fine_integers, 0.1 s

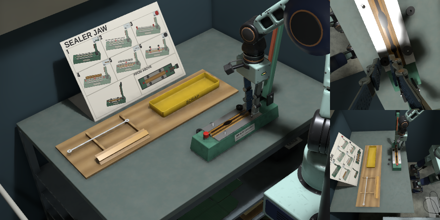R 405 -106 105, 0 0 -100, 100 -10 0, 20. Base. Camera -523 875 1151, 65 -45 -61, -61 -79 -8
40513,-10629,10538,23285,21077,19,1987,0,0,0

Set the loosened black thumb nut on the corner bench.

40157,-10421,10738,24442,19723,18,1198,-25,-18,-1
